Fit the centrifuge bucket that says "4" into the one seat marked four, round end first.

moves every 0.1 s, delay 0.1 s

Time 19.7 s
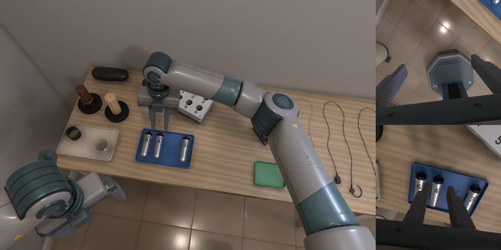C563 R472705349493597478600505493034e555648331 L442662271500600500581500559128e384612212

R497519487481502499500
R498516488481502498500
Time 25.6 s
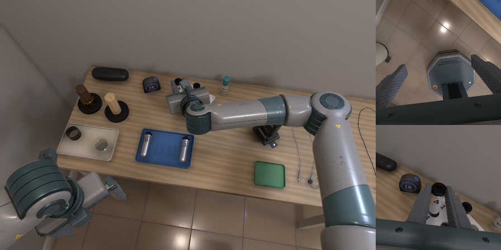C563 R489686387476550583596500528028e590646331 L442662271500600500581500559128e384612212

R501512500501500499500
R500514499
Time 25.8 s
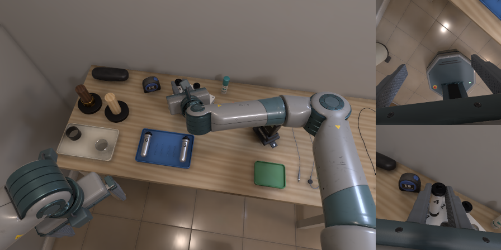C563 R489688387476550583596500528028e590647331 L442662271500600500581500559128e384612212

R500518499
R500521498
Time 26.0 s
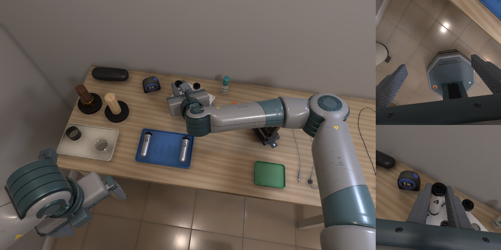C563 R489691387476550583596499528028e590649330 L442662271500600500581500559128e384612212

R500522499e497509498
R500521498
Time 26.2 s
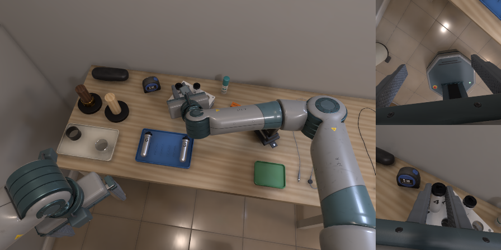C563 R489695387476550583596499528028e590651330 L442662271500600500581500559128e384612212

R500517498
R500513498
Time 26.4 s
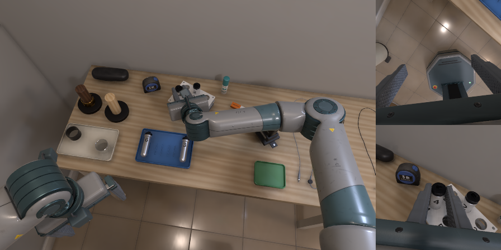C563 R489699387476550583596499528028e589652330 L442662271500600500581500559128e384612212

R500507499
hold
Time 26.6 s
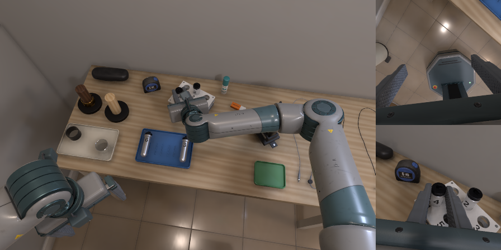C563 R489701387476550583596499528028e589653329 L442662271500600500581500559128e384612212

hold
R500499498500500500512
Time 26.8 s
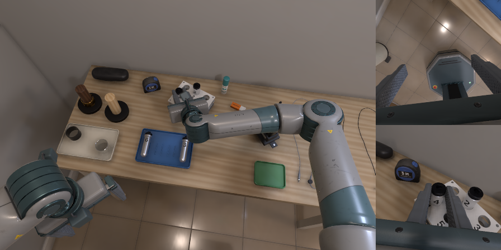C563 R489701387476550583596499528028e589653329 L442662271500600500581500559128e384612212

hold
hold
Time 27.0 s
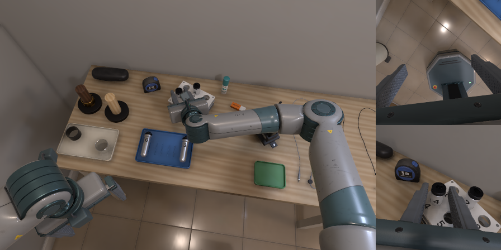C563 R489701387476550583596499528040e589653329 L442662271500600500581500559128e384612212

hold
R500497498500500500503
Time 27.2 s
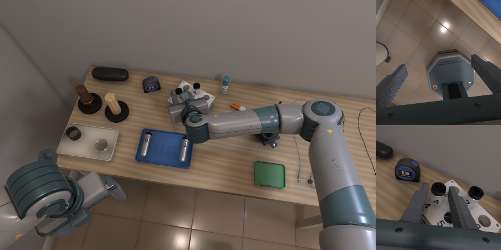C563 R489701387476550583596499528040e589653329 L442662271500600500581500559128e384612212

R502492492
R504484484500500500513
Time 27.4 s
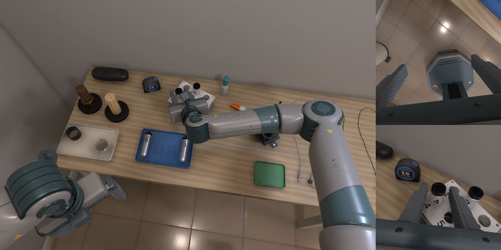C563 R489700387476550583596500528043e589653329 L442662271500600500581500559128e384612212

R507471474
R508459468500500500520e508483503
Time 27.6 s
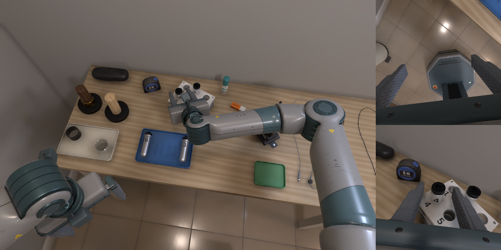C563 R490696383476550583596500528056e591652329 L442662271500600500581500559128e384612212

R509451468e507478504
R508449472500500500500e503478504
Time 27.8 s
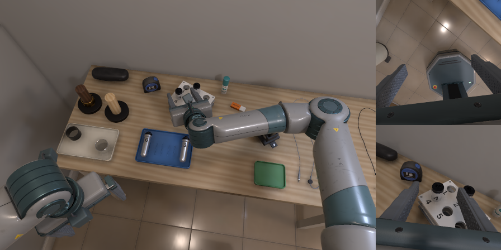C563 R492688377476550583596500528076e592648330 L443662271500600500581500559128e384612212

R506458480e501483503
R503469487e500486503
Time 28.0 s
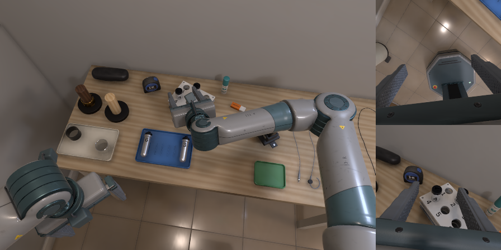C563 R493680373475550583596500528076e593645330 L442662271500600500581500559128e384612212

R501482494
R501491497
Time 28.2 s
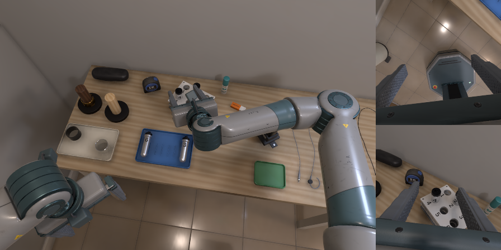C563 R493677372476550583596500528076e593643331 L442662271500600500581500559128e384612212

hold
hold
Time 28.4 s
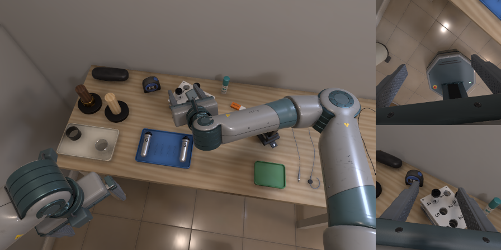C563 R493676372476550583596500528076e593642331 L442662271500600500581500559128e384612212

hold
hold
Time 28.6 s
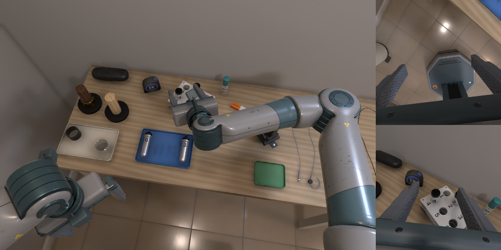C563 R493676372476550583596500528076e593642331 L442662271500600500581500559128e384612212

hold
hold
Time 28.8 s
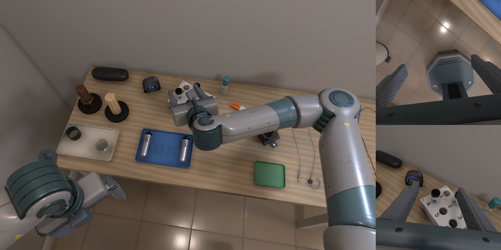C563 R493676372476550583596500528076e593642331 L442662271500600500581500559128e384612212

hold
hold
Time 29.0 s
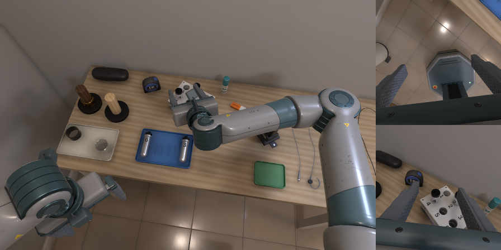C563 R493676372476550583596500528076e593642331 L442662271500600500581500559128e384612212

hold
